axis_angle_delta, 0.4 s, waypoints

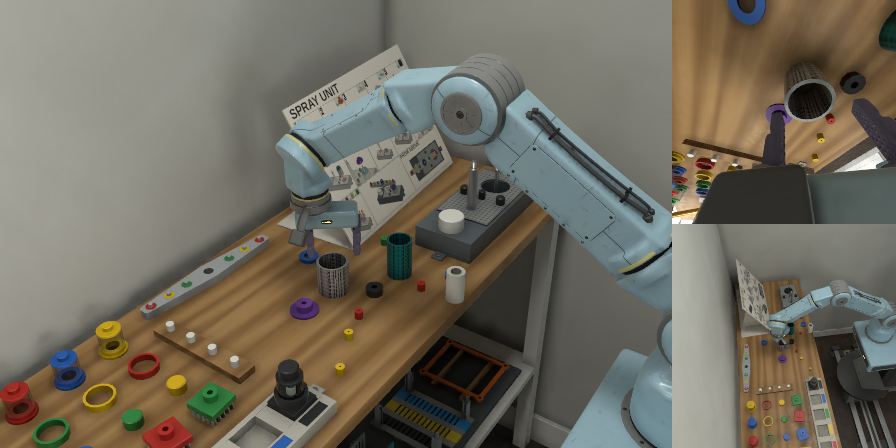R 683 31 89, 1 -1 -100, -78 -62 0, 68. Base. Camera -19 835 807, 53 -66 -53, -79 -61 -4

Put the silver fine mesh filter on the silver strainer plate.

position: 0.1 0.0 -2.9
base: 0.0 0.0 0.0
